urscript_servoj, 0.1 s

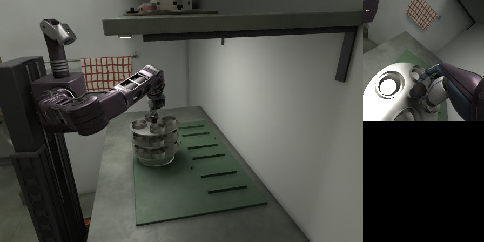R joints 104 53 -87 111 122 -68 -33, 417 -93 1058, -1 0 -100, 1 100 0, 13, tips 1 20 104, 24 54 105, 5 37 59, -8 34 54, -18 34 48. Torso joints 622. Base. Camera 499 -1017 1424, 3 92 -39, 100 -4 -3
servoj([1.8167, 0.9295, -1.5238, 1.9290, 2.1361, -1.1921, -0.5681])
rq_move(214)
set_thumb([0.001, 0.020, 0.104])
set_index([0.024, 0.054, 0.105])
set_middle([0.005, 0.037, 0.059])
set_ring([-0.008, 0.034, 0.054])
set_little([-0.018, 0.034, 0.048])
set_torso([0.622])
set_base([0.000, 0.000, 0.0000])

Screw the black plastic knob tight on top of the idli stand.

servoj([1.8179, 0.9298, -1.5237, 1.9287, 2.1347, -1.1924, -0.5661])
rq_move(252)
set_thumb([0.014, 0.027, 0.102])
set_index([0.016, 0.046, 0.102])
set_base([0.000, 0.000, -0.0003])
